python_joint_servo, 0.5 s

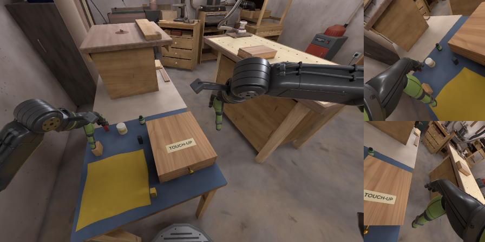R joints 110 44 -96 123 70 -82 81, 456 -127 248, 0 0 -100, 100 0 0, 96, tips 15 -12 123, 21 106 124, 4 106 125, -13 107 122, -28 104 102. L joints 27 58 -13 124 51 -89 35, 450 318 159, 0 0 -100, -100 0 0, 96, tips 15 12 123, 21 -106 124, 4 -103 125, -13 -106 122, -28 -104 102. Torso joints 429. Base. Camera 104 -1 575, 70 -1 -71, -2 -100 0
right.servo_j([1.921, 0.764, -1.676, 2.138, 1.221, -1.431, 1.411])
right.gripper.move(0.096)
right.move_thumb(0.015, -0.012, 0.123)
right.move_index(0.021, 0.106, 0.124)
right.move_middle(0.004, 0.106, 0.125)
right.move_ring(-0.013, 0.107, 0.122)
right.move_little(-0.028, 0.104, 0.102)
left.servo_j([0.467, 1.012, -0.223, 2.158, 0.886, -1.562, 0.604])
left.gripper.move(0.096)
left.move_thumb(0.015, 0.012, 0.123)
left.move_index(0.021, -0.106, 0.124)
left.move_middle(0.004, -0.103, 0.125)
left.move_ring(-0.013, -0.106, 0.122)
left.move_little(-0.028, -0.104, 0.102)
torso.move(0.429)
base.move(0.000, 0.000, 0.000)

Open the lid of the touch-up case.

left.gripper.move(0.072)
left.move_index(0.015, -0.106, 0.124)
left.move_middle(0.006, -0.044, 0.075)
left.move_ring(-0.010, -0.040, 0.067)
left.move_little(-0.022, -0.039, 0.063)
